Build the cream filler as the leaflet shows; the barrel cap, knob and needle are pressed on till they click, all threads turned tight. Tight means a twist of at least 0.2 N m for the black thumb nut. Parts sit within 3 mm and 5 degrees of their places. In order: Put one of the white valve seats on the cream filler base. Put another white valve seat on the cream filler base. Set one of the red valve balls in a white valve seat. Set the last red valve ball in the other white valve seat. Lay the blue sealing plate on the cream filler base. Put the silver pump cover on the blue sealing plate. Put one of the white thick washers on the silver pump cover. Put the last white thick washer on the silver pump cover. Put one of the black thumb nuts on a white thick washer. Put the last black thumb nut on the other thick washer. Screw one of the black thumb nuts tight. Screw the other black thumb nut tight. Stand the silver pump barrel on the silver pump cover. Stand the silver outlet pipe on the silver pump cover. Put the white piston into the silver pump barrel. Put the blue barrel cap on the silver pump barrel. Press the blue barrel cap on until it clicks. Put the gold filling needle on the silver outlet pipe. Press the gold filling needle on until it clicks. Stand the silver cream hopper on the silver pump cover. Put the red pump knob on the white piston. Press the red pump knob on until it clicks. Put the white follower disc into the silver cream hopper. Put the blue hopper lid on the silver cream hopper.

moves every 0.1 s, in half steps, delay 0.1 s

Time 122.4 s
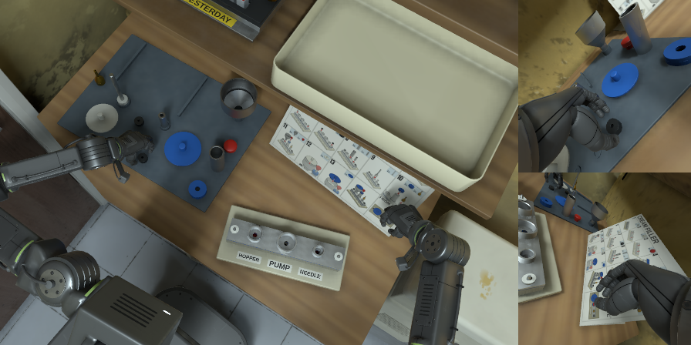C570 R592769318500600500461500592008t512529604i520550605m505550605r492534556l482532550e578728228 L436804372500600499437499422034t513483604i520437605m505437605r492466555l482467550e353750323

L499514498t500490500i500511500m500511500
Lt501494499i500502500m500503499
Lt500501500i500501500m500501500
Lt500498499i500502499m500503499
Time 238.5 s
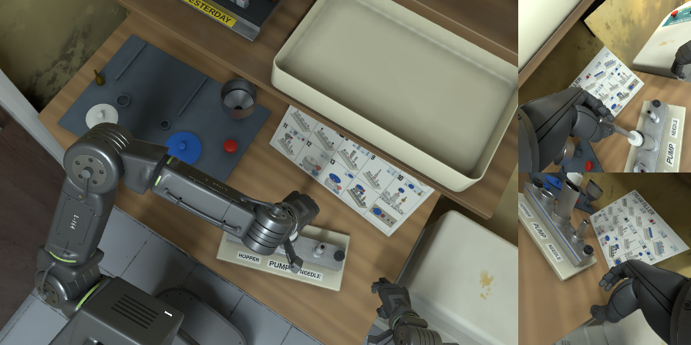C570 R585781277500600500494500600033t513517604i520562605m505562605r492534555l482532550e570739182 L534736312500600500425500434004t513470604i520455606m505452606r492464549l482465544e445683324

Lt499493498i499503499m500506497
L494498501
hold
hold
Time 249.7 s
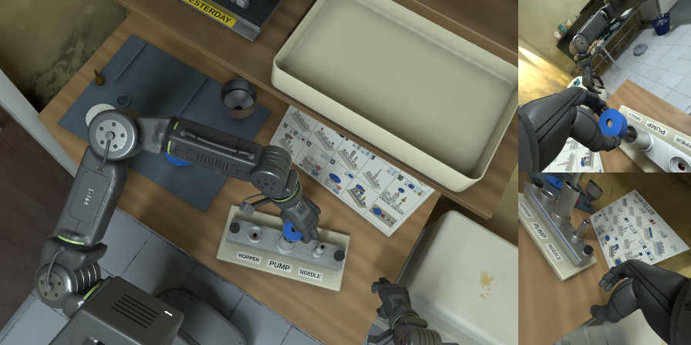C570 R585781277500600500494500600033t513517604i520562605m505562605r492534555l482532550e570740182 L534751312500600500423500563039t513488604i520436605m505436605r491464547l482465542e445706345

hold
hold
L497500499
hold
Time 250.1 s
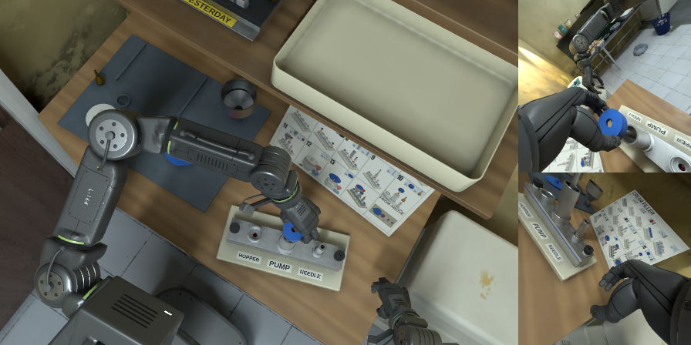C570 R585781277500600500494500600033t513517604i520562605m505562605r492534555l482532550e570740182 L534751312500600500423500563039t513488604i520436605m505436605r491464547l482465542e445706345

L496500500
L494500501
hold
hold
hold
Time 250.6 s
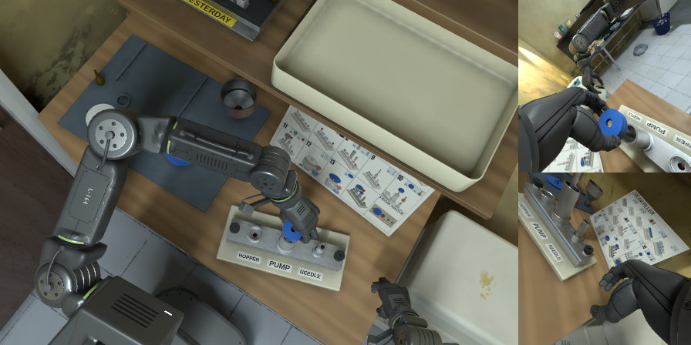C570 R585781277500600500494500600033t513517604i520562605m505562605r492534555l482532550e570740182 L533751312500600500423500563039t513488604i520436605m505436605r491464547l482465542e444706345

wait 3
L497510499
L498522501501500502500
L498528501499500503500
L498528501
L498526501
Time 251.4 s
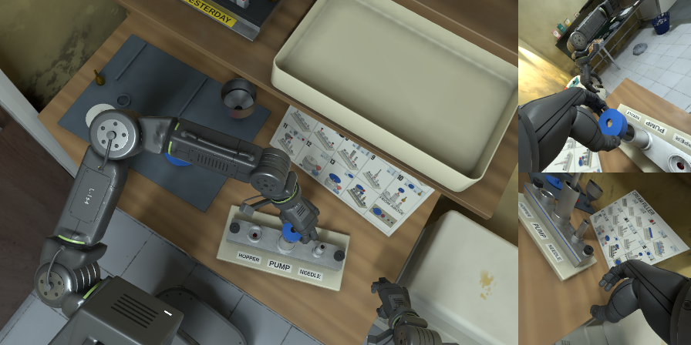C570 R585781277500600500494500600033t513517604i520562605m505562605r492534555l482532550e570740182 L534755312499600500423499563039t513488604i520436605m505436605r491464547l482465542e445708346

L497530499e505508502
L496540500
L496550500
L496554500
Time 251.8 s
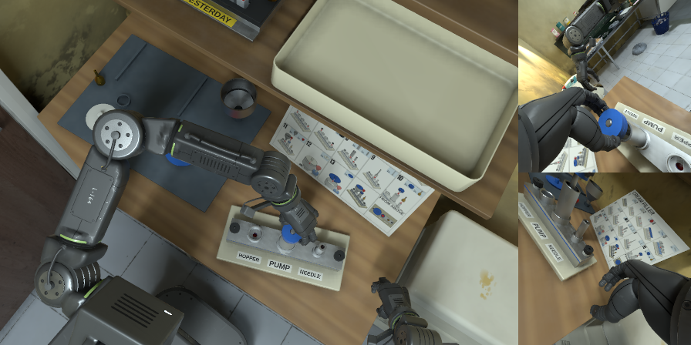C570 R585781277500600500494500600033t513517604i520562605m505562605r492534555l482532550e570740182 L534759312499600500423499563039t513488604i520436605m505436605r491464547l482465542e446709346

L498548501
L497532499
hold
hold
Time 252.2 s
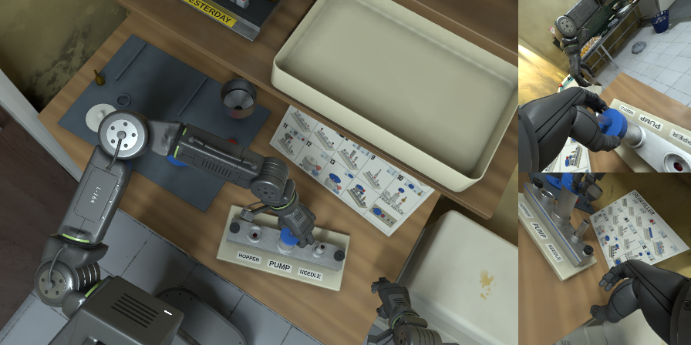C570 R585781277500600500494500600033t513517604i520562605m505562605r492534555l482532550e570740182 L534768312499600500423499563039t513488604i520436605m505436605r491464547l482465542e447713348

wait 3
L496498500t501490499i499505500m500504499
L496496500t499500500i500501500m500501500
Lt500501500i500499500m500499500
L497494499t500501500i500498500m500499500
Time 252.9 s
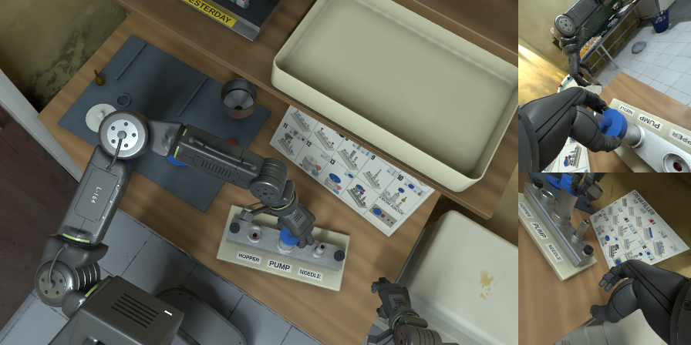C570 R585781277500600500494500600033t513517604i520562605m505562605r492534555l482532550e570740182 L534768312499600500423499563042t512490605i520435605m505435606r491464547l482465542e446713348

L497492499t500501500i500498500m500498500
L497488499i500499500m500499500
L497484499t500502500i500498500m500498500
L496480500t500496500i500503500m500503500r500502509l501502508
